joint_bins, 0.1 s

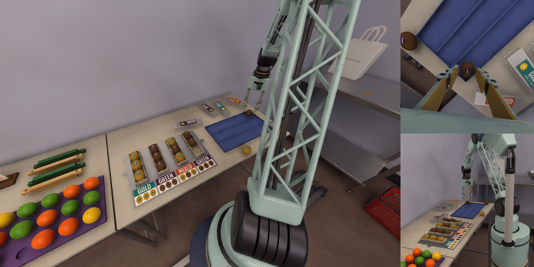R joints 46 36 103 0 41 9, 563 -543 923, 0 0 -100, 82 58 0, 57. Torso joints 63. Base. Head -30 46. Camera 50 170 1493, 60 -35 -72, -50 -87 0

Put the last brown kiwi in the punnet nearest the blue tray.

128 129 128 128 127 128 83 128 128 128 128 128 128
